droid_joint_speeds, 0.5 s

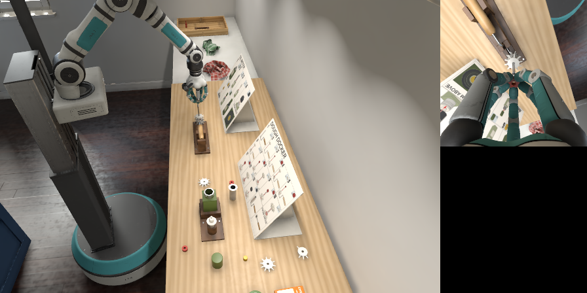R joints -3 39 102 0 39 -78, 599 31 185, 0 0 -100, 16 99 0, 16, tips 0 -16 146, 15 -5 146, 10 13 146, -9 13 146, -14 -5 146. Torso joints 872. Base. Camera 271 -1272 1059, 24 70 -67, 94 -34 -2

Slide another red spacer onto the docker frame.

[0.00, 0.05, -0.01, 0.00, -0.04, 0.00, 0.99, 0.000, 0.000, 0.000, 0.000, 0.000, 0.000, 0.000, 0.000, 0.000, 0.000, 0.000, 0.000, 0.000, 0.000, 0.000, 0.000, 0.000, 0.000, 0.000]
